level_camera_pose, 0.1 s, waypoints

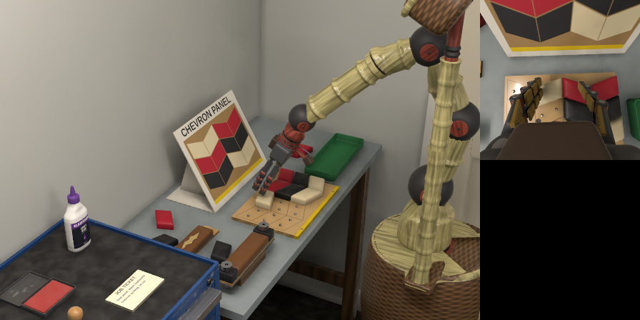R 82 1197 2014, -35 90 25, 48 -5 87, 81. Camera 1268, 0 49 87, 100 0 0
R520799753465590525548495587081

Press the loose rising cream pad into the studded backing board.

R521801757465590526548493587081
